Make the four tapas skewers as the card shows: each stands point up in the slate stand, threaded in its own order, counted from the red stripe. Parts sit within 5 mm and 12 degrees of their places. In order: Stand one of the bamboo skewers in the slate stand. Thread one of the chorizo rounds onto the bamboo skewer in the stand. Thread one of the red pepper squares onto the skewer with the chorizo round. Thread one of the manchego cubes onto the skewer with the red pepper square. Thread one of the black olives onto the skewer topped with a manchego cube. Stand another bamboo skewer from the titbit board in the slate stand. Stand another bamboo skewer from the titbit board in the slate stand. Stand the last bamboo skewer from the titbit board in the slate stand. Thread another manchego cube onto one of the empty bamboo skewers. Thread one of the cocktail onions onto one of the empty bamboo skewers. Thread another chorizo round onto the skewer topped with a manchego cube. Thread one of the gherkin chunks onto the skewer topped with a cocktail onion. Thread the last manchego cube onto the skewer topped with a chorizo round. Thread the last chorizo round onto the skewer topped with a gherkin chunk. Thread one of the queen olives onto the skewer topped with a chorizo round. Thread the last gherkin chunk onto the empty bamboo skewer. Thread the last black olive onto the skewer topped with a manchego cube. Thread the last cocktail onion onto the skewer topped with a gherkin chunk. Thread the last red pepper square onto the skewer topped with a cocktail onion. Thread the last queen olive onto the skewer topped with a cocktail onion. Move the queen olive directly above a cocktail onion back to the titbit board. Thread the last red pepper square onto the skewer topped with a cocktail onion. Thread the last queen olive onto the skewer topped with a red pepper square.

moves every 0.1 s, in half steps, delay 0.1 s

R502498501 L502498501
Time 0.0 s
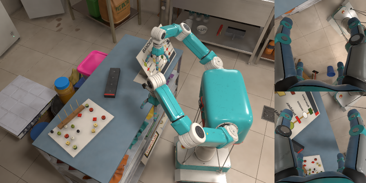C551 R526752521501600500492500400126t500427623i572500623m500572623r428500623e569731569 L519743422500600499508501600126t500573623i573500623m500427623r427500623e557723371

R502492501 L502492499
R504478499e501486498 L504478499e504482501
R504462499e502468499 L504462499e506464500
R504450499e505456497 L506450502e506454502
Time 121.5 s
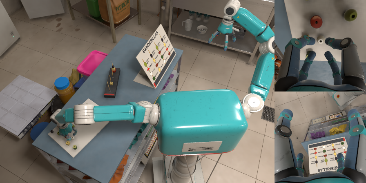C551 R620714521500600499400500496126t500427623i572500623m500572623r428500623e671694481 L386806417500600500483500598032t500523623i523500623m500477623r477500623e437707392

L507532498
L504540499
L502538501t500496500i495500500m500505500r504500500
L500526500t500495500i494500500m500506500
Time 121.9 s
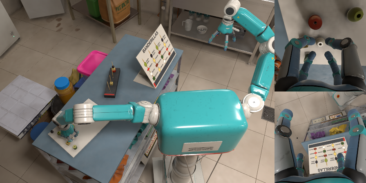C551 R620714521500600499400500496126t500427623i572500623m500572623r428500623e671694481 L387813417501600500483500599032t500523623i523500623m500477623r477500623e434710395

L501516498t500495500i494500500r504500500
Lt500495500i494500499m500506499r505500500
Lt500495500i494500499m500506499
Lt500499500i494500500m500501500r505500500
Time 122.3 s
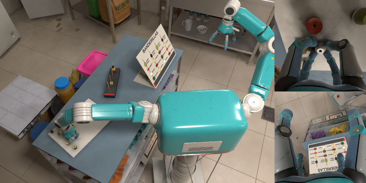C551 R620714521500600499400500496126t500427623i572500623m500572623r428500623e671694481 L387816417500600500483500599021t500517623i517500623m500483623r482500623e433711396

Lt500498499i497500499m500503499r503500499
L500494500t500493497i491500495m500510495r509500496
L500476500t500489494i485500491m500516491r514500492
L501454502t500488494i483500490m500517491r516500491
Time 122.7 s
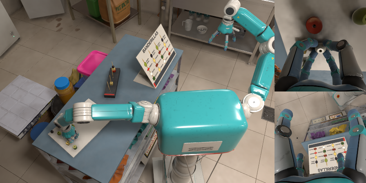C551 R620714521500600499400500496126t500427623i572500623m500572623r428500623e671694481 L387816417500600500483500599018t500516623i515500623m500484623r483500623e434710396

L511432520
L520424540
L532438566
L541460587e503492505
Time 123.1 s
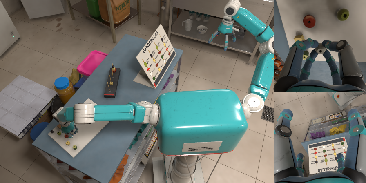C551 R621714520500600499400500496126t500427623i572500623m500572623r428500623e671694481 L390802424500600500483500598017t500515623i515500623m500485623r484500623e438704392

L543472596
L543474598
L546474595
L545474596
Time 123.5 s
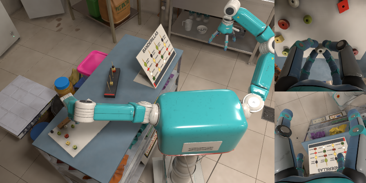C551 R621714521500600499400500496126t500427623i572500623m500572623r428500623e671694481 L401796447500600500483500598017t500515623i515500623m500485623r484500623e436705396

L545474596
L543474596501500498500
L546472595
L545472596
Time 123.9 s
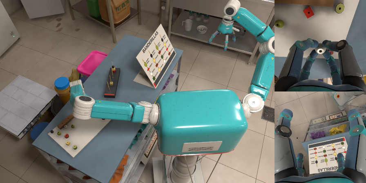C551 R620714521500600499400500496126t500427623i572500623m500572623r428500623e671694481 L409791466500600500483500598017t500515623i515500623m500485623r484500623e432710405

L543472596
L543474596
L544474594
L546472595
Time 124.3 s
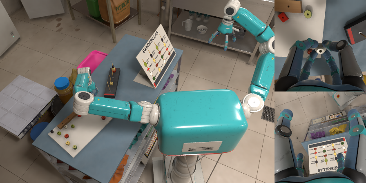C551 R620714521500600499400500496126t500427623i572500623m500572623r428500623e671694481 L418786487500600500482500598017t500515623i515500623m500485623r484500623e429718419

L545474596e500534587
L545476596
L545476596
L543478596
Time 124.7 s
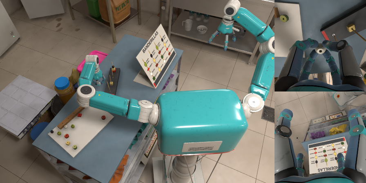C551 R620714521500600499400500496126t500427623i572500623m500572623r428500623e671694481 L428781508500600500482500598017t500515623i515500623m500485623r484500623e430726438

L543478596
L544480594
L543482590
L539484580
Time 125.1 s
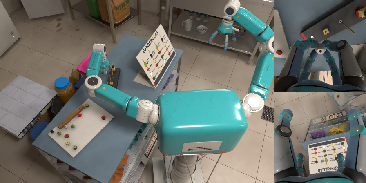C551 R621714521500600499400500496126t500427623i572500623m500572623r428500623e671694481 L437778529500600500482500598017t500515623i515500623m500485623r484500623e440730459

L530488561
L521490545
L513492530
L508492519
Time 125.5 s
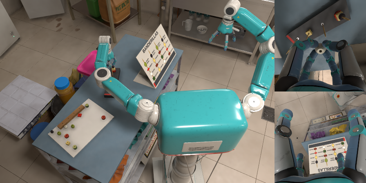C551 R621714521500600499400500496126t500427623i572500623m500572623r428500623e671694481 L443776543500600500482500598017t500515623i515500623m500485623r484500623e449730471

L504496507
hold
hold
hold
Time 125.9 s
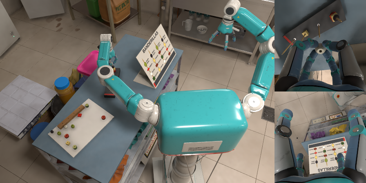C551 R620714521500600499400500496126t500427623i572500623m500572623r428500623e671694481 L444776544500600501482499598017t500515623i515500623m500485623r484500623e450730472

hold
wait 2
L499494496
hold
hold
